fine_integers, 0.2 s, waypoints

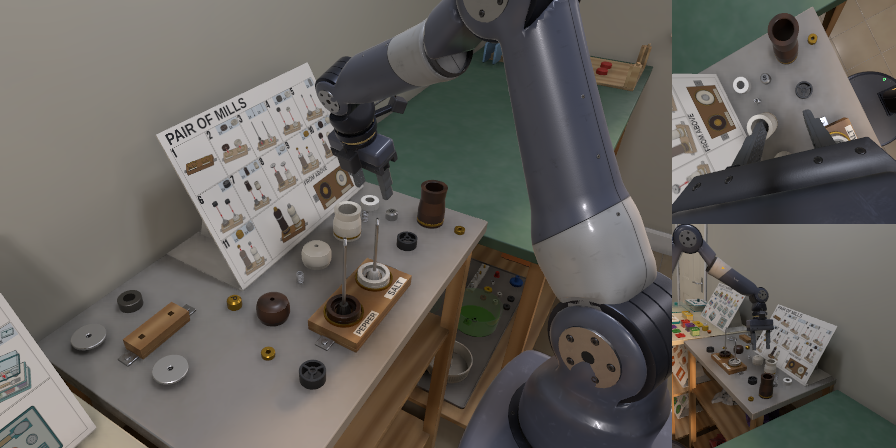R 499 -249 139, -7 -35 -93, -99 17 1, 55. Base. Camera 95 489 648, 45 -68 -58, -83 -55 1
49874,-24937,13910,18284,-21712,3242,5504,0,0,0

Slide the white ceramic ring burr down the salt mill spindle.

52467,-29167,11633,18090,-21506,3597,5504,-17,4,0
